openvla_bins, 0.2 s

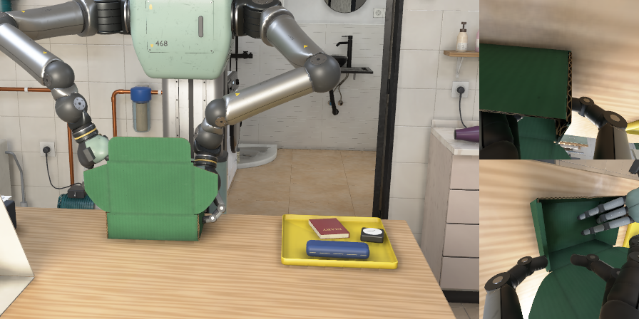R -311 77 1620, 42 88 22, 90 -40 -14, 32, tips 0 -26 129, 23 102 129, 0 24 130, -23 103 129. L -105 164 1650, -10 97 -21, 99 9 -6, 13, tips 0 16 127, 23 -89 139, 0 -15 129, -23 -93 137. Base. Camera 595, 1 -97 -25

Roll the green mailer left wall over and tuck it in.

147 126 125 129 126 125 65 128 128 128 128 128 128 128 128 128 128 128 128 128 128 128 128 128 128 0 128 128 128 128 129 129 128 129 127 128 129 129 128 128 128
